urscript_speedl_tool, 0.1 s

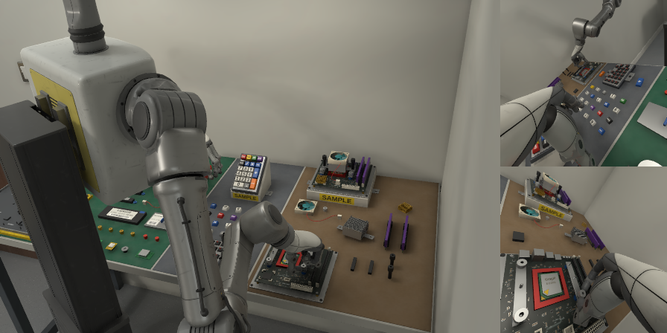R 81 846 903, 3 100 0, 92 -2 40, 7, tips 17 34 122, 19 65 124, 7 48 68, -11 46 60. L -215 747 1273, 1 100 0, -76 0 65, 104, tips 9 10 133, 25 -112 135, 7 -113 135, -11 -113 131. Base. Camera 880, -4 51 86, 100 7 0

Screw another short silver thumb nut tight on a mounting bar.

speedl(in_tool([-0.001, 0.010, -0.009, 0.07, 0.08, -2.21]), a=5) # right
rq_move(236) # right
set_thumb([0.000, 0.000, 0.000]) # right
set_index([-0.010, 0.007, 0.001]) # right
set_middle([0.000, -0.008, 0.053]) # right
set_ring([0.000, -0.016, 0.049]) # right
speedl(in_tool([0.000, 0.000, 0.000, 0.00, 0.00, 0.00]), a=5) # left
rq_move(0) # left
set_thumb([0.000, 0.000, 0.000]) # left
set_index([0.000, 0.000, 0.000]) # left
set_middle([0.000, 0.000, 0.000]) # left
set_ring([0.000, 0.000, 0.000]) # left
set_base([0.000, 0.000, 0.00])
